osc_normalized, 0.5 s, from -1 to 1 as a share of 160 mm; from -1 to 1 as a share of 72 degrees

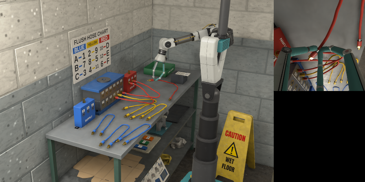R 565 -290 116, 11 29 -95, -85 52 5, 3, tips 0 -13 198, 4 5 198, -2 5 196. Base. Camera -649 1847 1027, 50 -78 -38, -84 -54 1

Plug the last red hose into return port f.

[0.412, -0.037, -0.014, 0.052, -0.004, -0.480, 0.34, 0.000, 0.044, -0.031, -0.050, -0.031, -0.050, 0.050, -0.025, -0.050, 0.000, 0.000, 0.000]
